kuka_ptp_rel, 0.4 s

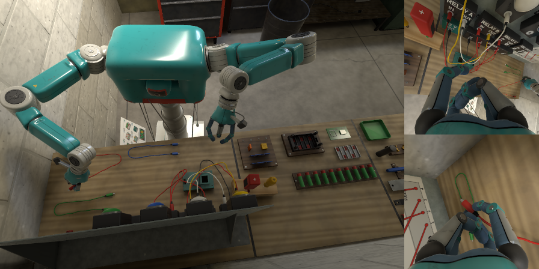R joints 89 59 -90 101 -116 90 127, 543 -338 973, 34 -48 -81, -32 75 -58, 0, tips 0 22 80, 11 0 123, 0 -7 98, -11 0 123. L joints 126 90 -93 129 -82 66 50, 424 249 1194, 58 -17 -80, 76 -24 60, 0, tips 0 -22 80, 15 0 123, 0 7 98, -15 0 123. Torso joints 443. Base. Camera 712 187 1860, -42 1 -91, 0 100 1

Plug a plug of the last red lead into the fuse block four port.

R: PTP_REL {A1 -0.19, A2 -0.40, A3 1.00, A4 4.87, A5 -3.50, A6 -6.09, A7 -5.89}
